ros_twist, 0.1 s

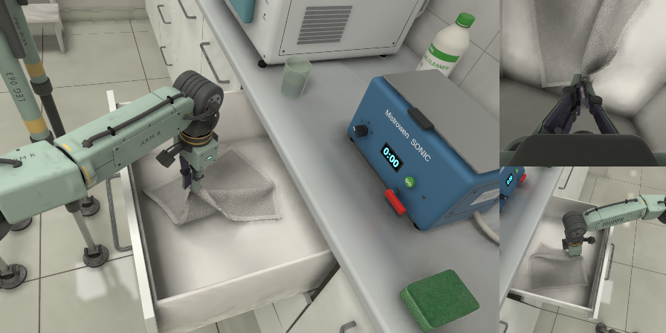R 393 470 756, 0 -1 -100, 92 38 0, 4. Camera 859 340 1380, -58 33 -75, 34 93 14

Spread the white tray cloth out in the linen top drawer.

twist: {linear: {x: -0.110, y: -0.070, z: -0.049}, angular: {x: -0.06, y: 0.05, z: 1.04}}
gripper: {position: 0.000}
